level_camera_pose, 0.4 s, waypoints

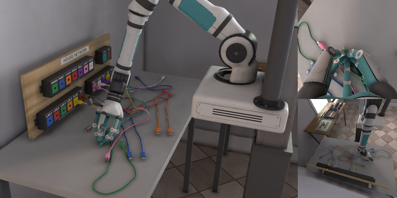R -161 685 1127, -24 81 -54, 33 59 74, 17, tips 0 -18 147, 11 -4 147, 9 12 148, -11 13 147, -10 -3 147. Base. Camera 707, 1 41 91, 100 -3 0
R460671532476581446533559574017t500500500i500500500m500500500r500500500l500500500 B500500500

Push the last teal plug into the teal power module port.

R460672532476581446533559574012t500508500i490503501m499500499r501500500l506502502
